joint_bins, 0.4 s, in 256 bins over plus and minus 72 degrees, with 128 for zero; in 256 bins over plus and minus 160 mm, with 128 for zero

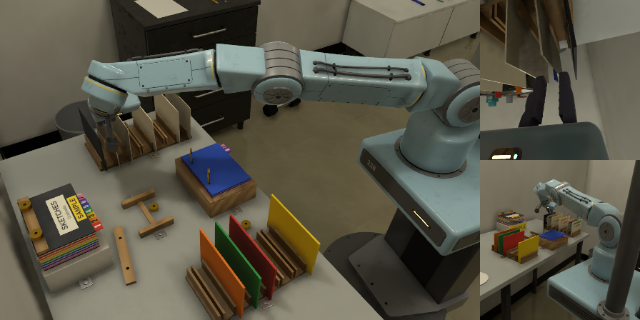R joints 14 77 -25 27 -27 71 46, 771 -338 898, 11 -55 -83, 98 19 1, 19. Torso joints 519. Base. Camera 806 508 1507, -32 -67 -67, -92 39 5

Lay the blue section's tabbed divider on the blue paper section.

126 126 128 140 130 116 134 67 128 128 128 128
